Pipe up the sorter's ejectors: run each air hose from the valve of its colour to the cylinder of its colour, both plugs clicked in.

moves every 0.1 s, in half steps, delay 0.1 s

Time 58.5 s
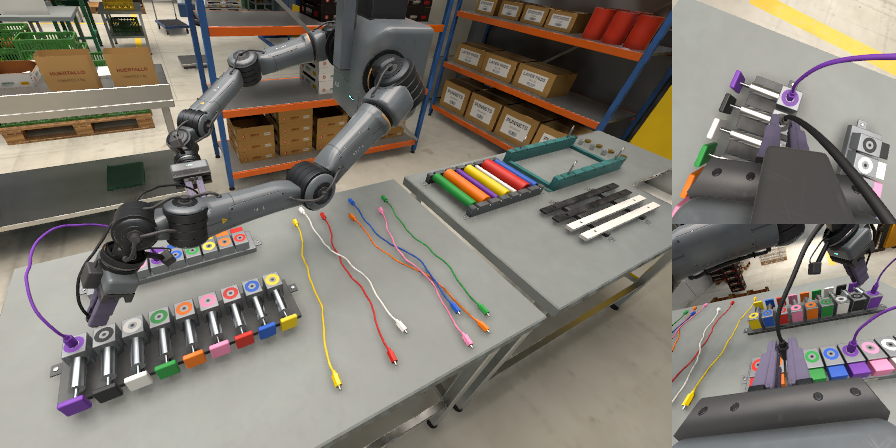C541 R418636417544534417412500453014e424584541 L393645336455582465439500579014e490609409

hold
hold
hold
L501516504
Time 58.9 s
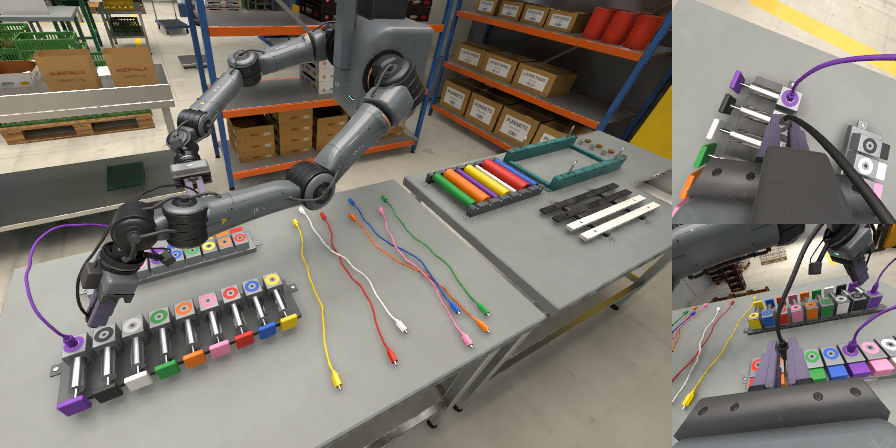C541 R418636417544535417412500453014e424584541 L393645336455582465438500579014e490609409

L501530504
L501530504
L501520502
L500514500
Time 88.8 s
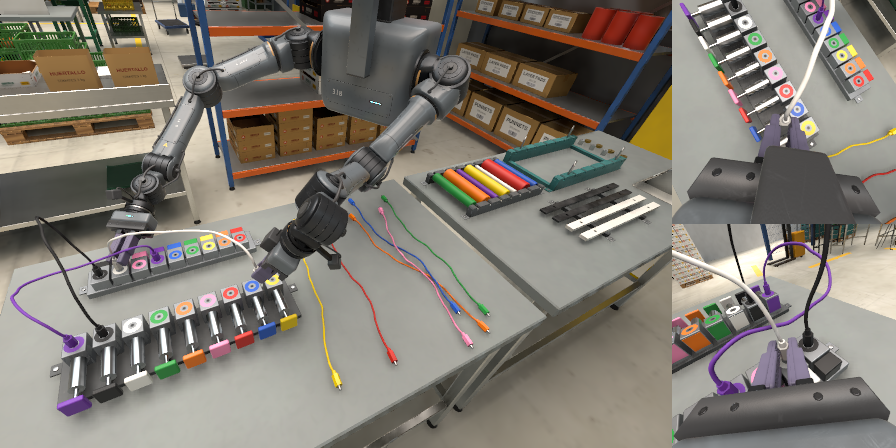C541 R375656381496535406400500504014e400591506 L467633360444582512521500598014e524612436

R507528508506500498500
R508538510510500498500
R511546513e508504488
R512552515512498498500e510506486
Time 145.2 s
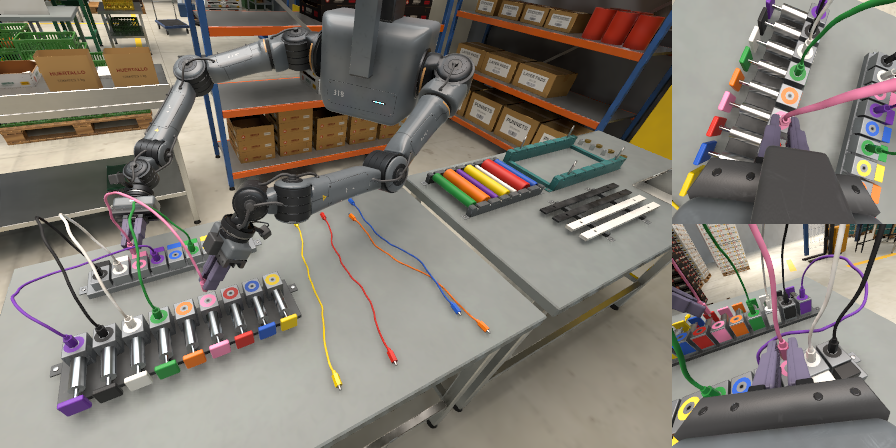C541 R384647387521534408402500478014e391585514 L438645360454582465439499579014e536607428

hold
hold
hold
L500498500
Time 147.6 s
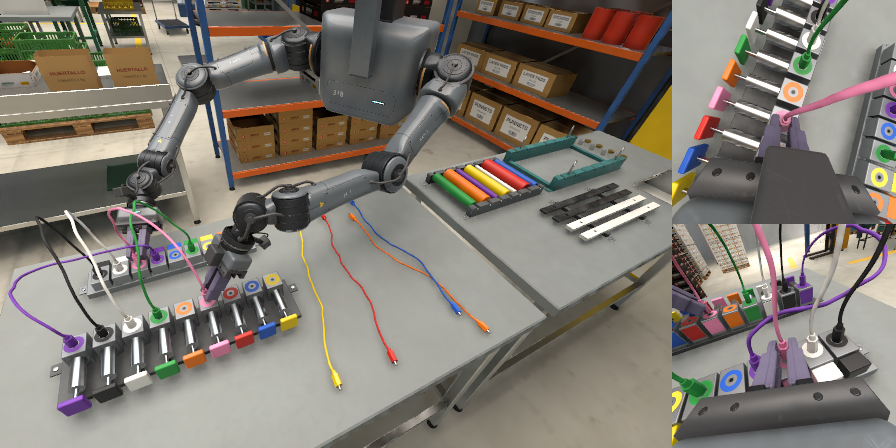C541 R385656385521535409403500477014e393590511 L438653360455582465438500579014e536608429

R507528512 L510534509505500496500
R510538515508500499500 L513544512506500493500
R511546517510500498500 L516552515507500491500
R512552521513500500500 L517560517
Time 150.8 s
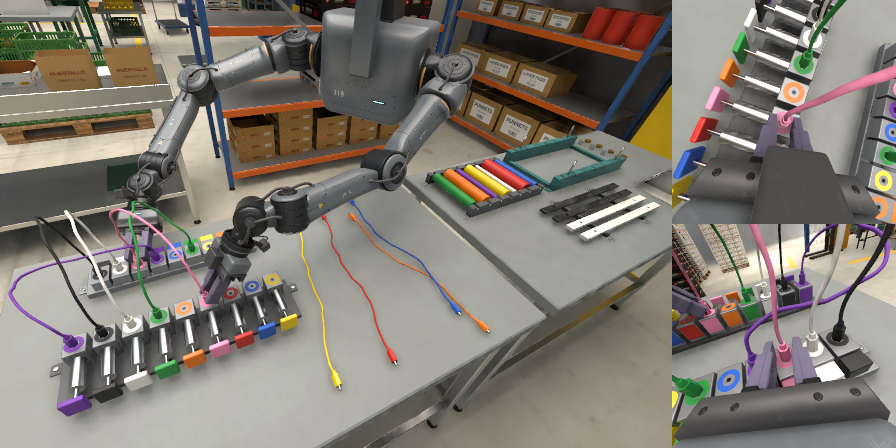C541 R385657385521535409403500477024e394591510 L437655359455582465438500579024e535607429

R500504506500500500500 L504504505500500500500
R499494513497500499500 L510494509498500501500
R494484524 L518484514
R490478536 L529478525
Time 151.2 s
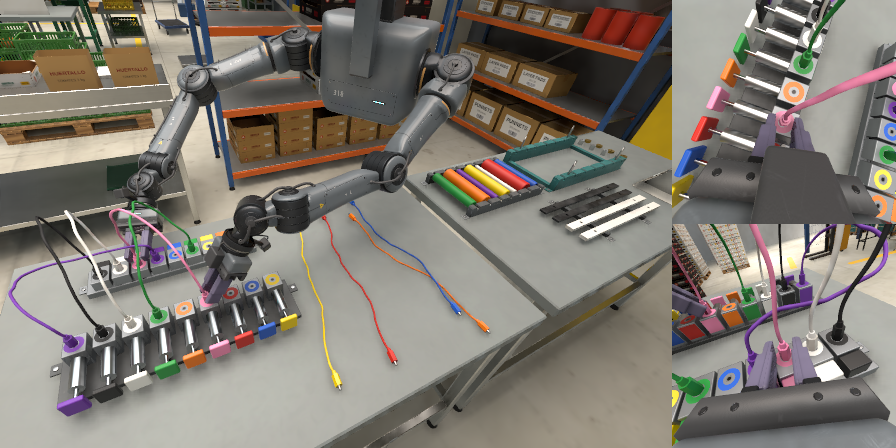C541 R384656386521534408403500477024e394591511 L438654360455582464438500579024e536609429

R491468540 L531472527
R495454526 L523472515
R504438509502498499500 L509472501497500499500
R522414507506494493500 L514462486493504494500
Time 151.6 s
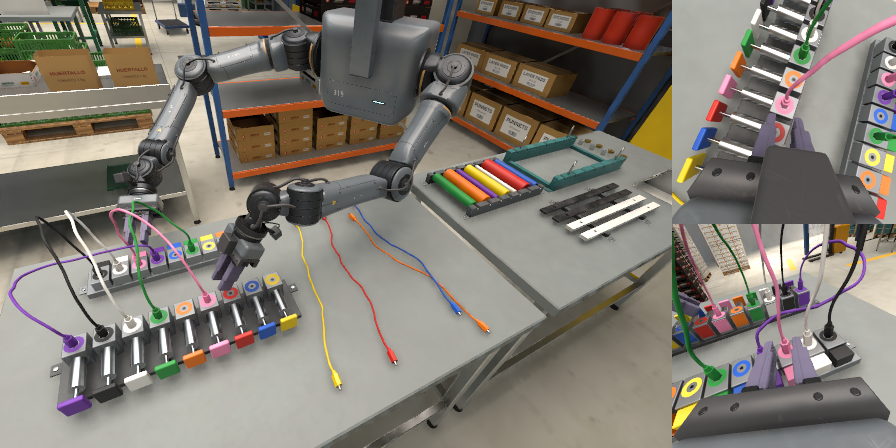C541 R383649393521534408403500478024e389585520 L444648365455582464438501579024e541616431

R542400516510488486504 L530454478487512488504
R569408530519480478500 L550460468479518478500
R595424541529474474500 L566470460473522468500
R609440546535472474500 L575478455471528462500
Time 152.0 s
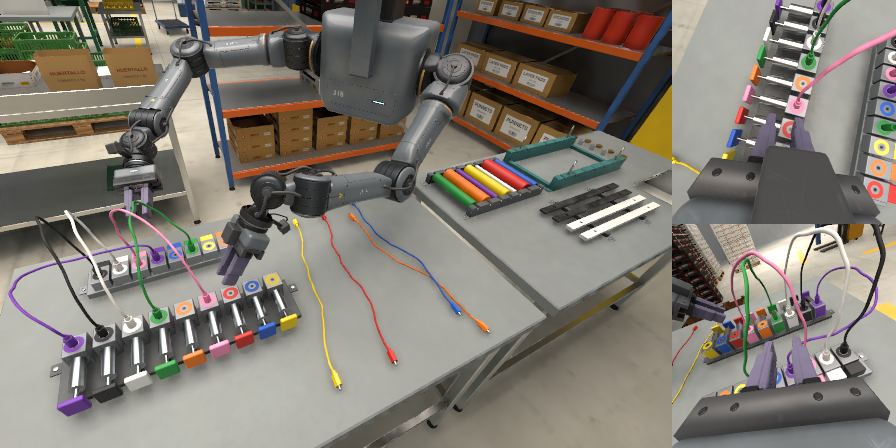C541 R390631396529537412404509472024e386574528 L449640361458581460444511582024e544614428

R615456551540470476500 L581484454469530458500
R619470555545468483500e503454480 L586490457470532454500
R621480559547468489500e508450465 L588496461472532453500
R619486560547470495500e511458455 L591500464475532452500
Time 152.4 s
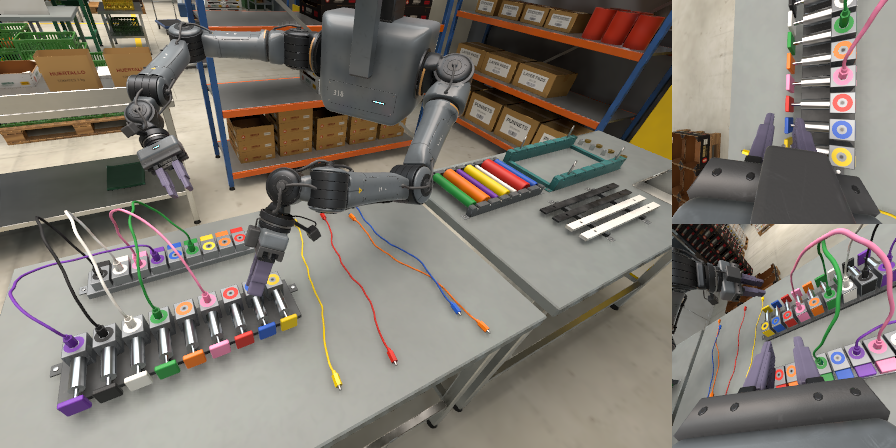C541 R417618408557553437418538458028e386564528 L468635350475581447476548584028e553611421

R617494561548470501500e515458443 L591500468476530449500
R617502561548472510500 L592498472480530448500
R615506561549474518500 L593498475483532444500
R612510560546476525500 L594496477486530445500
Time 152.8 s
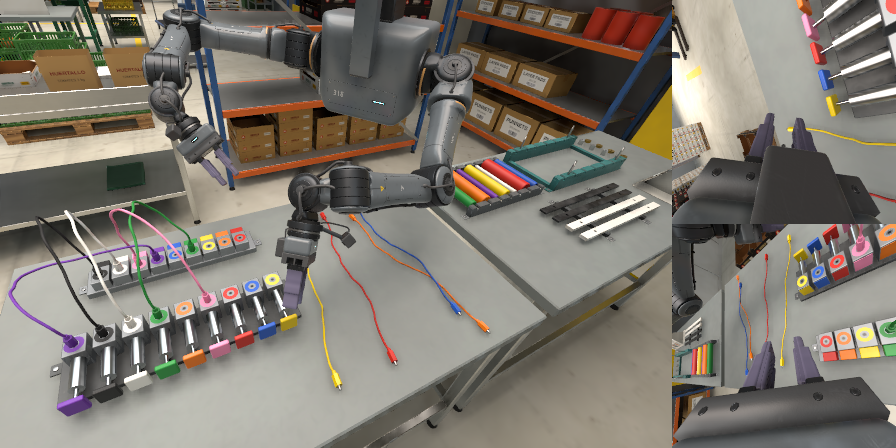C541 R440616420566568468426551457028e388554518 L486635344490577437512564576028e564609415

R611516561544480531500 L595500481488528447500e548512497
R607522558539482536500 L595504486490528444500e550524509
R603530557535484542500 L595512492493528443500e555524509
R600536554529486549500 L593516493495528442500e561518509
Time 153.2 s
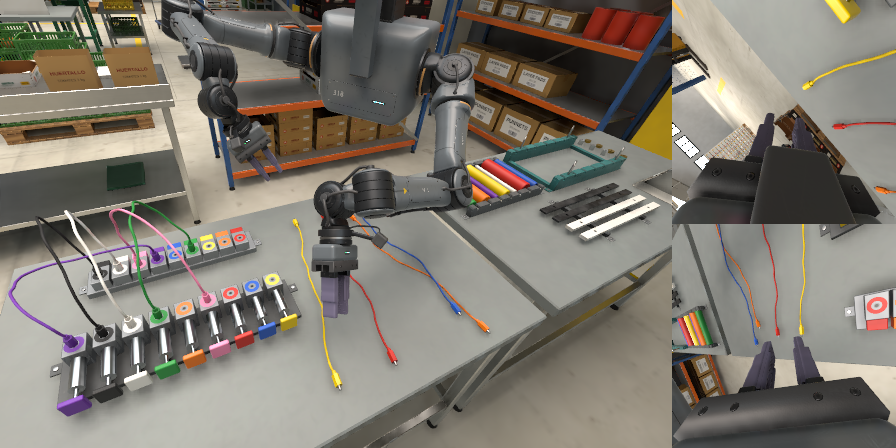C541 R467620435549587508421548462028e399544497 L510635339508570429560554559028e575610414

R596544551524488551500 L592524495496526444500e569512508
R589556548517490551500 L590536500499524447500e570500505
R580572542511492547500e653484408 L580546502501520452500
R564590534506494538500e643508425 L563554502501516463500
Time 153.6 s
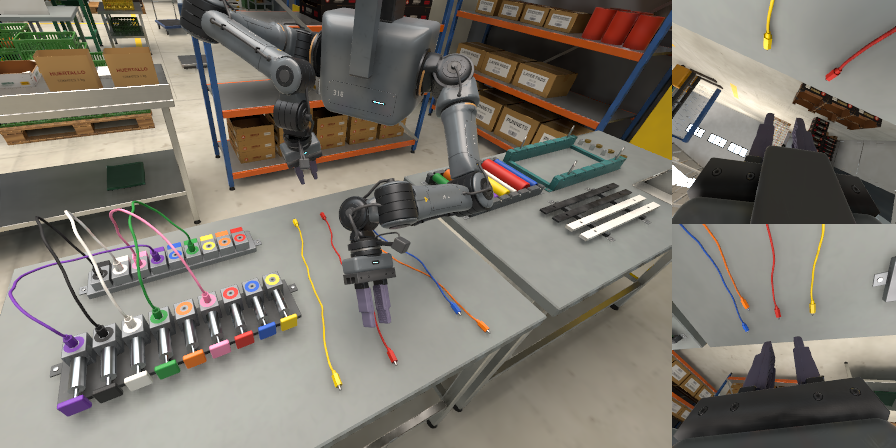C541 R486628446516595527411526462028e425538471 L528639338520563425585527545028e590613416

R546600525503496531500 L548562503503510473500
R530602517503498518500 L529564504503506484500
R514594508501498508500 L511560502502504493500
R503572501 L502546499501502497500
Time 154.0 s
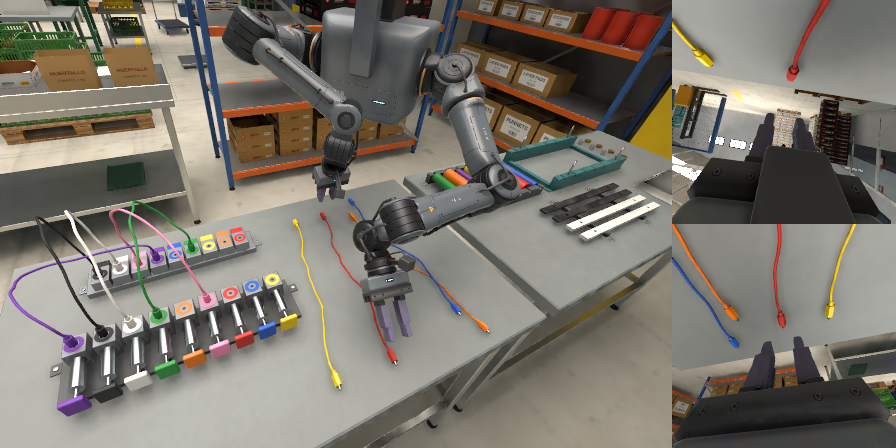C541 R499649452488594532409502459028e451546458 L542652338528557423594502535028e600605414

R500548500e502540493 L500530500
R500522500e495524498 L500514500
R500506500
R499500498498500501500
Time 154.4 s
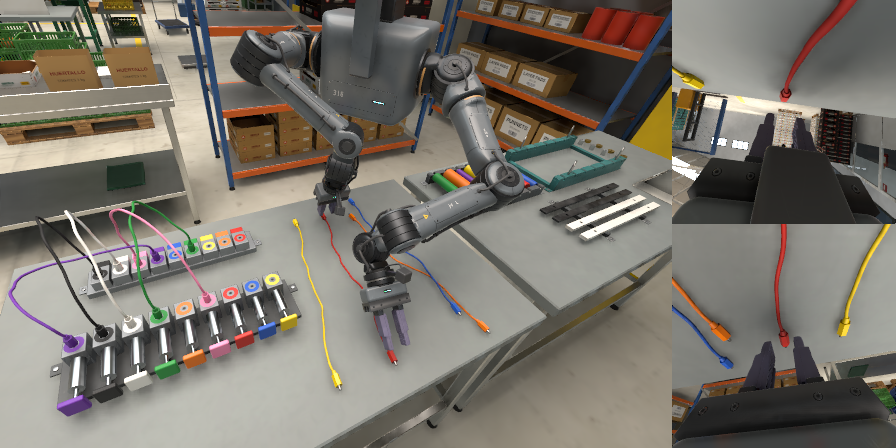C541 R500663453486594532409500459028e454555456 L543661339528557423594500534028e600603412

hold
hold
R496510512500504500500 L496514500
R491524521500506500500 L492526497
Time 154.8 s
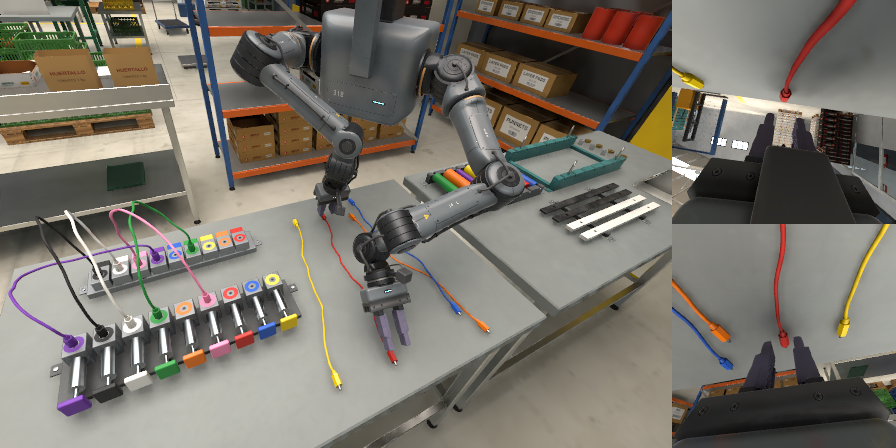C541 R500663453486594531409500459028e454555456 L543661338528557423594500534028e600603412

R491528516 L493530498
R498526505 L497528499
R500522500 L502520499
R502518499 L502514499
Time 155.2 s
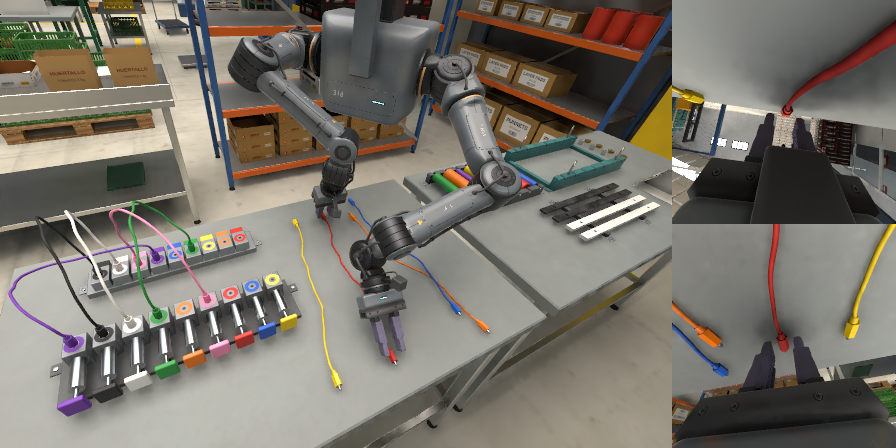C541 R498669456486594532408500461028e452559455 L541667338528557423594500534028e598603412

R500514500 L500514500
R500510500 L498512501
hold
R500502500
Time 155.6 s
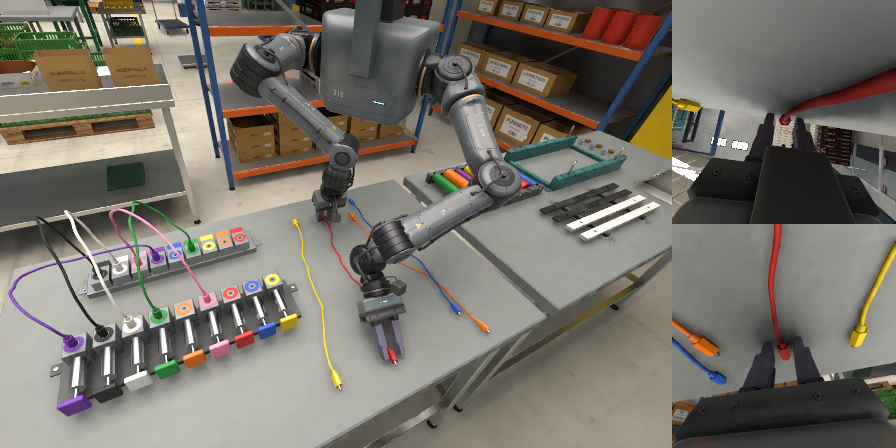C541 R498672456486594532408500461028e453561455 L542670338528557423594500534028e598602411

R500502500500500500472 L500504500500500500472
hold
hold
hold
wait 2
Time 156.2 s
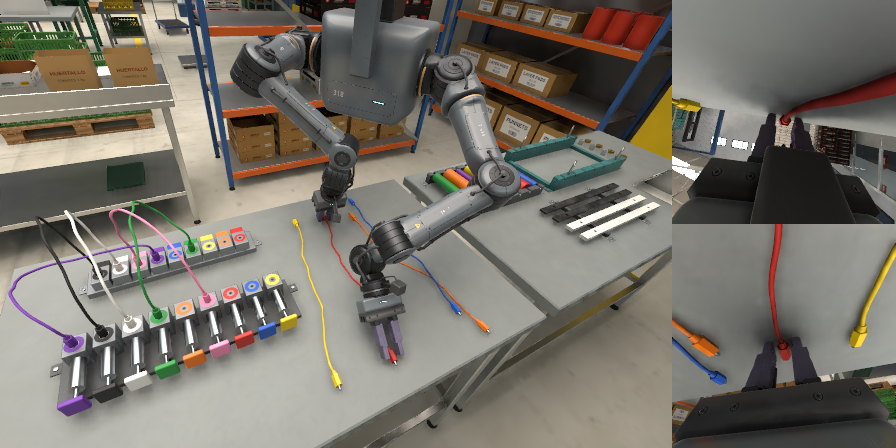C541 R498672456487594532408500461017e453561455 L542670338528557423594500534017e597602411

L501504502
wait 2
R498478501499500498500 L498476501501498502500
R496452500499500492500 L492448501503498507500
R483436489498498473500 L467428497504494528500
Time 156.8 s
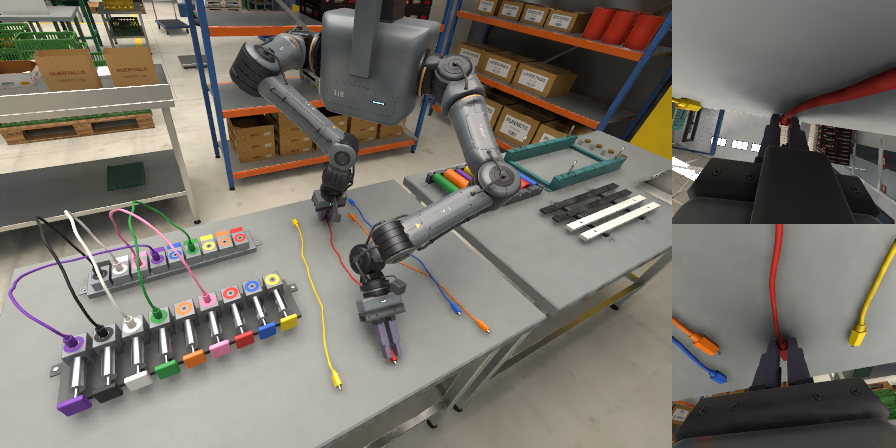C541 R498670456487594532408500461014e452560455 L541668338528557423594500535014e598603412

R469434480495496453500 L440424495508488548500
R459444477489496442500 L424438497511482558500
R459456475481498439500 L422458502515478563500
R458464473474500442500e359510613 L421468506520478563500
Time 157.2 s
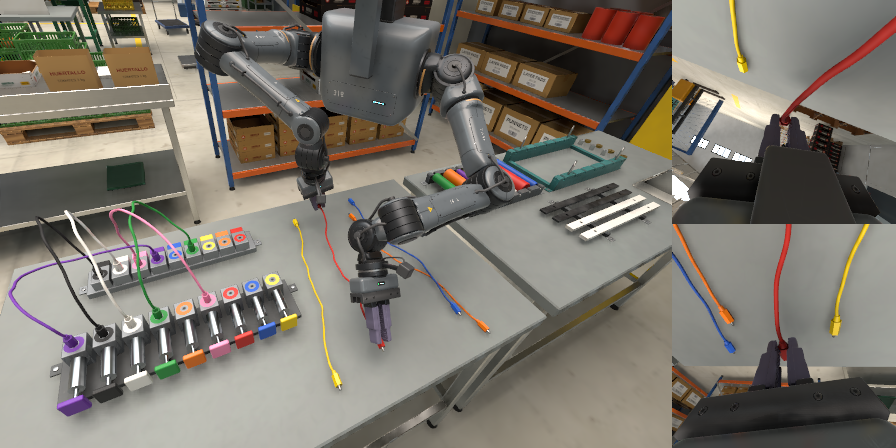C541 R492656452516595527413526458014e426553467 L530653337514568428586527543014e595608414

R455468470467502446500 L417470508523476560500
R450474463458506452500 L412474512526474558500
R445478463452510458500 L410480517530474557500
R442480464449514466500 L412484522533474554500
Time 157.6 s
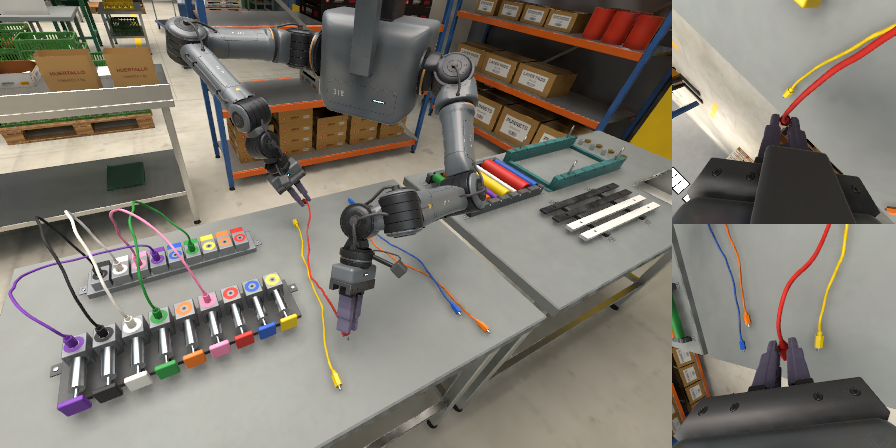C541 R482649445554584503429548449014e398557493 L511646339490581442556552564014e582614417

R440482461445518474500 L412486527536472550500
R434486456442522481500 L407490531541472547500
R428490457440526488500 L405492536544472543500
R422494457440530499500 L406496544548472542500
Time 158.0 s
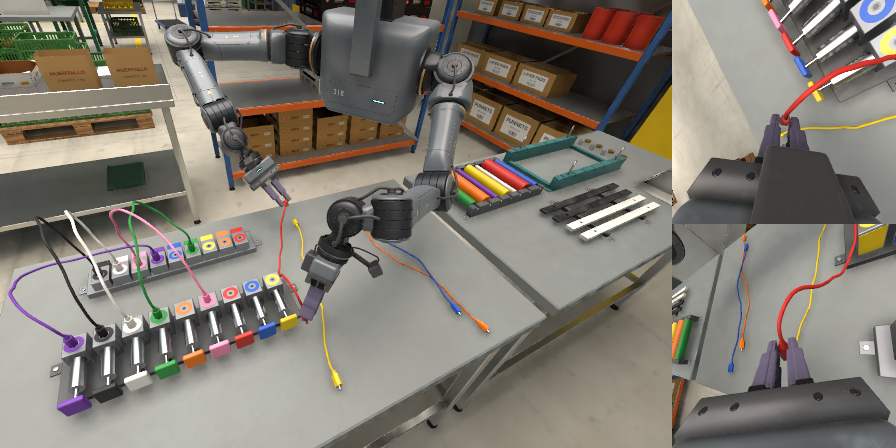C541 R469645436568564463431538439014e387567521 L491643345467586462519545587014e565614419

R418496458441532507500 L406498551548474537500
R408496455447534512500e500526545 L399498560546478532500
R403500453458530514500 L394498566541482523500
R427508453476518509500 L407504554524490512500
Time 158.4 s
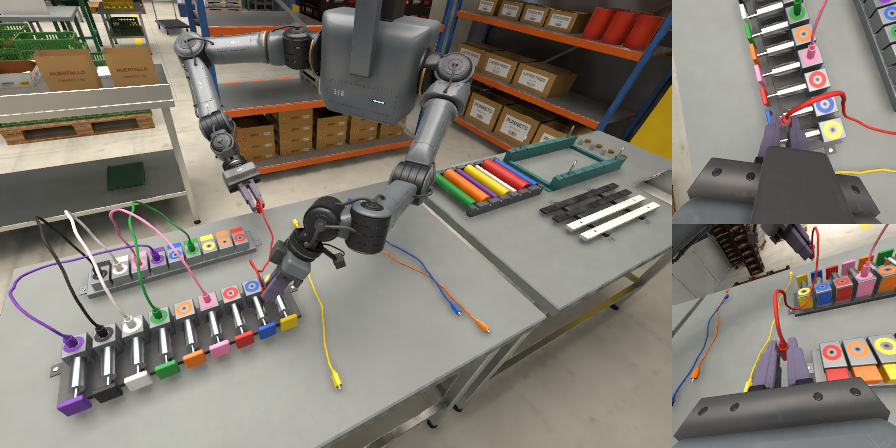C541 R453644428555544429418513444014e385575537 L472643355449584483493516598014e550611422

R460516457 L425508535508496505500
R493518460498502501500 L445510514
R512516463 L461512500
R511508479 L479508495
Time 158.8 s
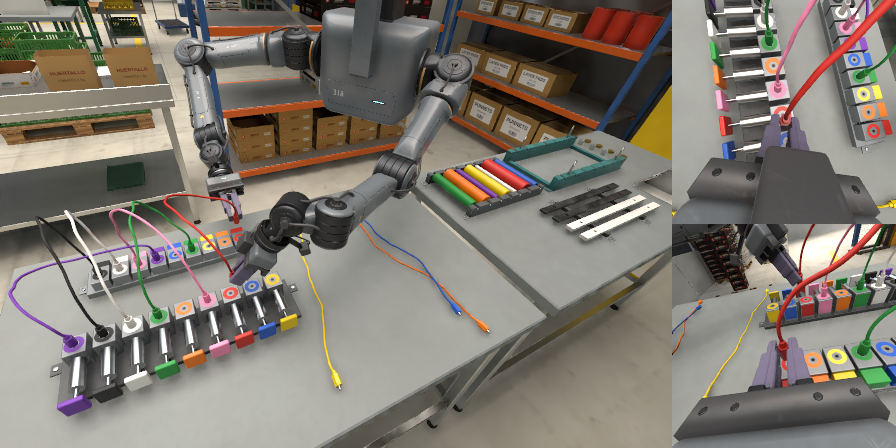C541 R439646418544534417412500453014e386578533 L452644365443582492486499599014e541608425

R504502494
hold
hold
hold
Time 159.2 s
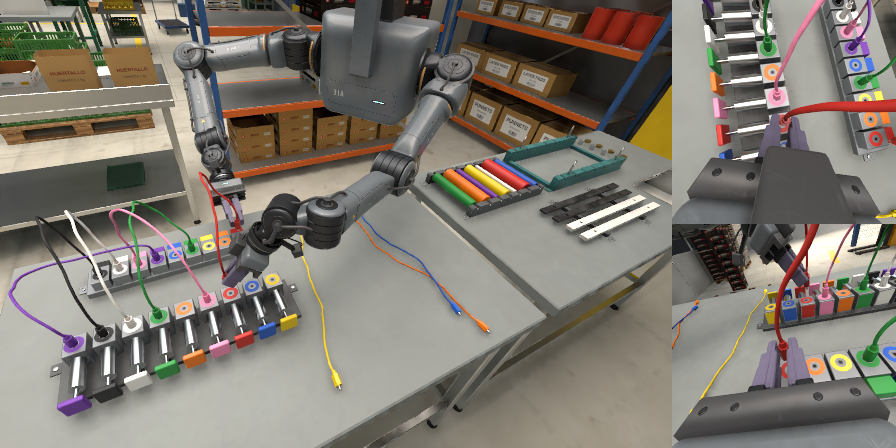C541 R441648415544535417412500453014e387579529 L449645365443582492486500599014e540607425

hold
hold
hold
R500514500 L500516500
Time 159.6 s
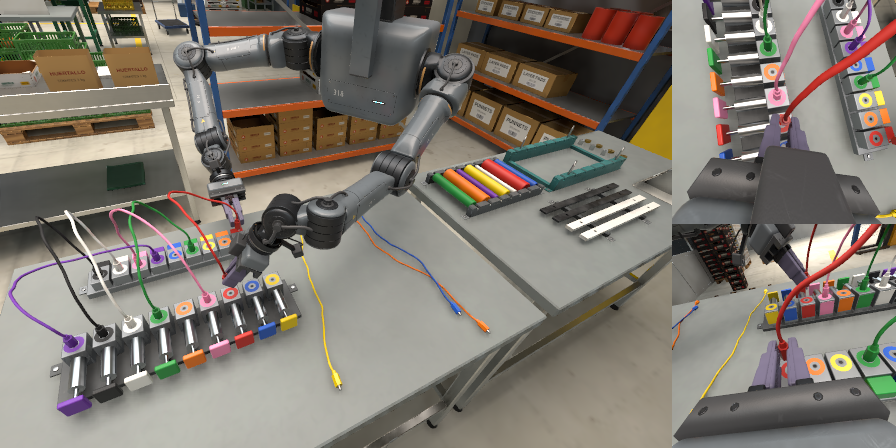C541 R441648415544535417412500453014e387579529 L449645365443582492486500599014e540607425

R500528500 L501530502499500498500
R501528502 L503530501
R501522502 L502520499
R499514498 L500514500
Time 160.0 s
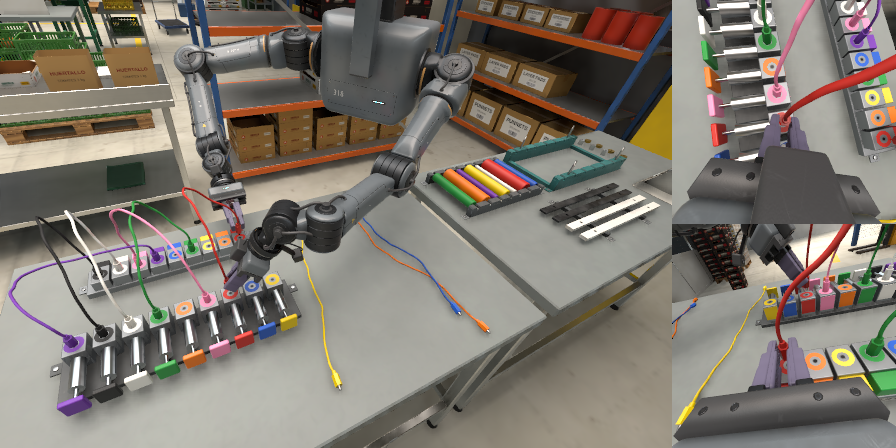C541 R441652415544535417412500453014e387581528 L449650365444582492486500599014e541608425

R500512500 L500512500
R500514504 L501516504
R500516504503500501500 L504518505501500497500
L504516505
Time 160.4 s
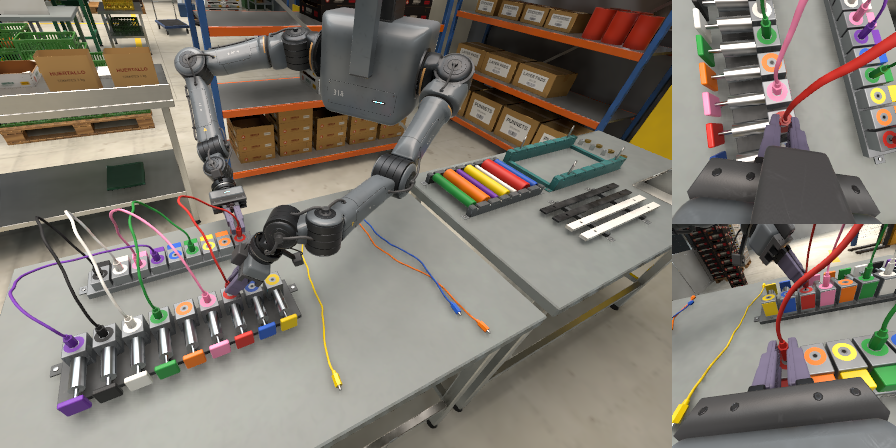C541 R441655415544534417412500453014e388583527 L449653365443582492486500599014e541609426

hold
hold
hold
R503518507504500500500 L507520508503500497500
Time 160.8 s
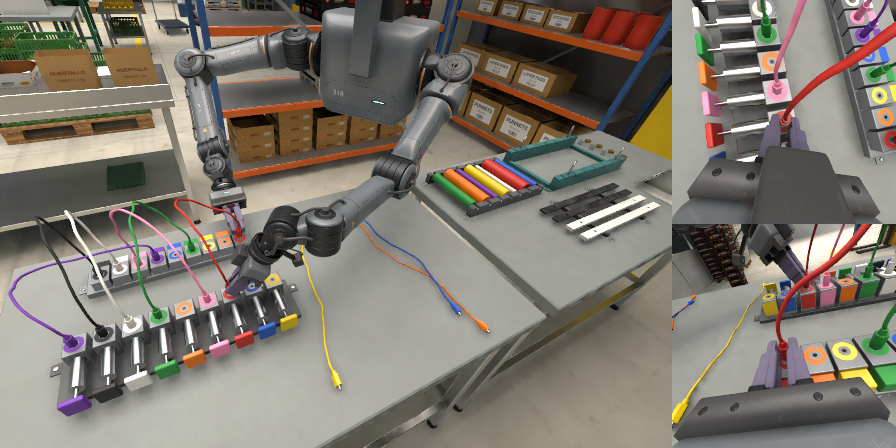C541 R441655415544534417412500453014e388583527 L449653365444582492486500599014e542610426

R502524510507500502500 L508528510504500494500
R502532512e501500491 L511538513
R503538514510500503500 L513546517505500492500
R504542516 L515550518
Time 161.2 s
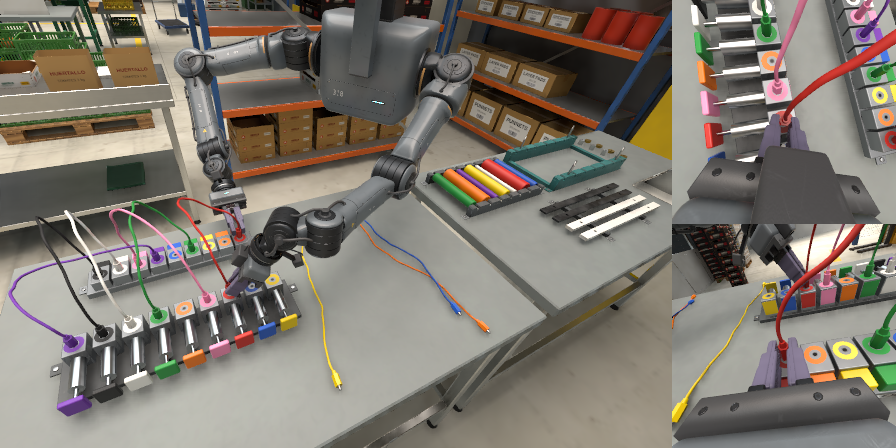C541 R441656415544534417412500453014e388583527 L449654365443582492486500599014e542610426

R504546518512502504500 L516548520
L516550520
R503538518
L515548518506500487500
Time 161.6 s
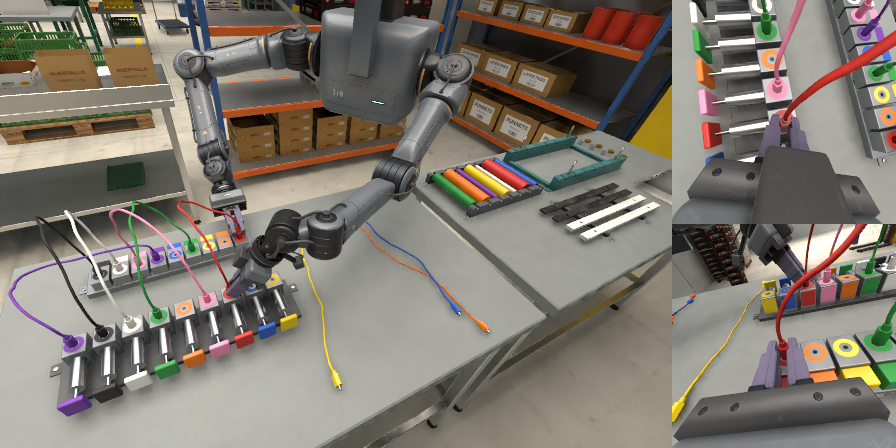C541 R441657415544535417412501453014e388584526 L449655365443582492486500599014e543611427

hold
hold
R502520510505500502500 L507524508502500495500
R501502502501500502500 L500504500499500498500
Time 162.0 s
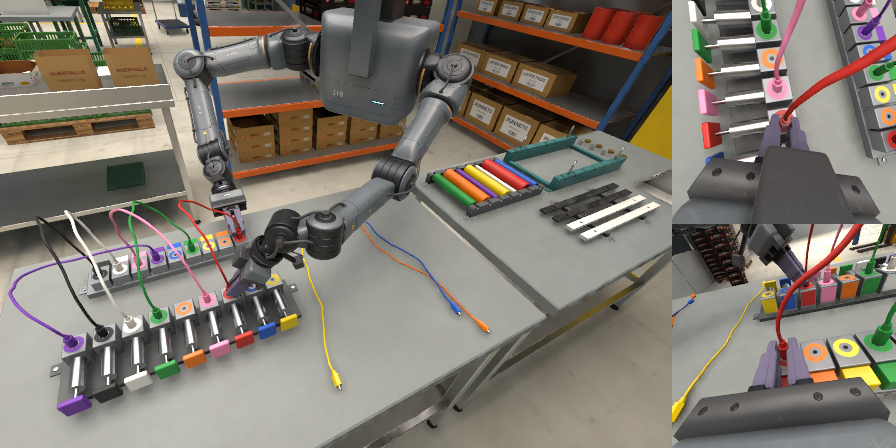C541 R441657415545534417412501453014e388584526 L449655365443582492486500599014e542611426

R502496499499502503500 L497496497498500501500
R501494497498500501500 L496492495
R501492497
hold
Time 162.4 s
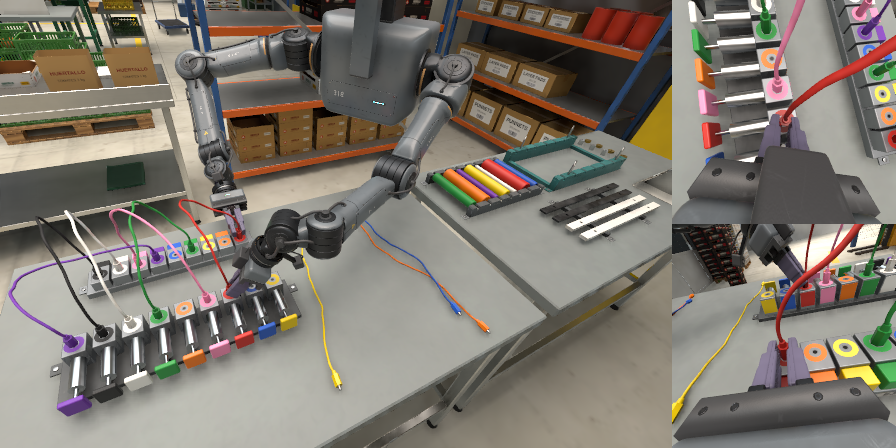C541 R441657415544534417411499453014e388584526 L449655365443582492486500599014e541609425

hold
hold
R499498498500500500500 L499498498500500500500
hold
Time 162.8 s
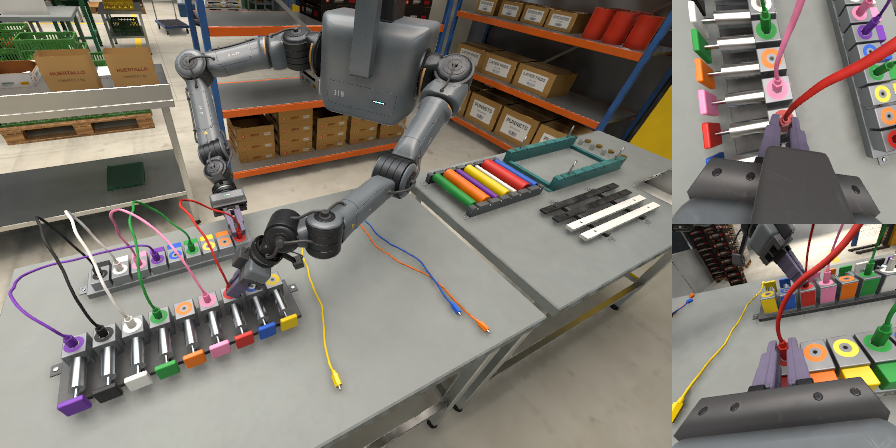C541 R441657415544534417412500453014e388584526 L449655365444582492486500599014e541609425

hold
hold
R499500498500500500500
hold
hold
hold
R499500498500500500510 L499500498500500500510
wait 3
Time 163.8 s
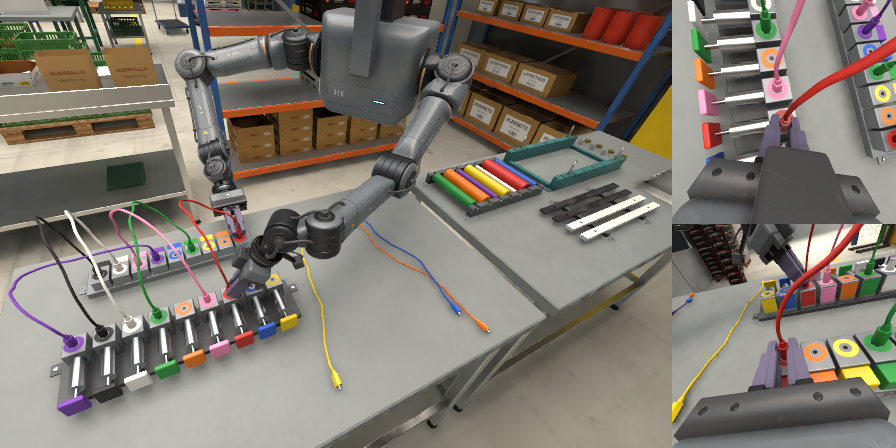C541 R441657415544535417412500453014e388584526 L449655365444582493486500599014e541609425

hold
hold
L501502502
R497496508499500498500 L507496502498500501500
